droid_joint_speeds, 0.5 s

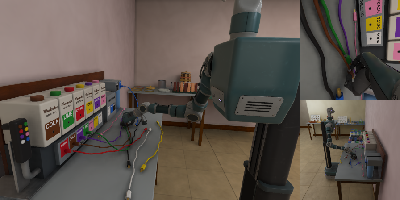R joints 5 38 10 73 38 -36 -56, 544 -553 826, 25 -58 -78, 92 39 0, 3, tips 18 33 107, 18 59 109, 7 43 66, -10 40 58, -21 40 53. Torso joints 781. Base. Camera 265 538 1290, 10 -97 -23, -99 -11 3

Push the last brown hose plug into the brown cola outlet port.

[-0.09, 0.06, 0.01, 0.59, -0.20, -0.33, 0.10, 1.00, -0.004, -0.021, 0.013, -0.005, 0.019, 0.014, 0.000, 0.002, -0.006, -0.002, 0.003, -0.005, -0.001, 0.002, -0.005, -0.002, 0.000, 0.000, 0.000]
